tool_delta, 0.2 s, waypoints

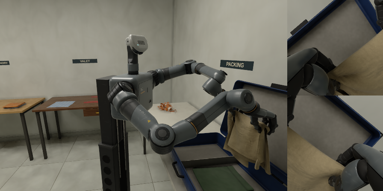R 523 340 673, 23 97 7, 96 -24 15, 4, tips 18 41 122, 25 61 125, 6 61 125, -13 54 120. L 504 337 845, 24 97 -1, -97 24 -5, 2, tips 15 -43 121, 25 -62 125, 6 -62 125, -13 -55 121. Base. Camera 723, 0 25 97, 100 2 0

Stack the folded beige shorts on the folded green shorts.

R502505509499501499496t504530484i498477490m500488495r501497499 L498496508500500500498t507472485i498523490m500513494r500502499
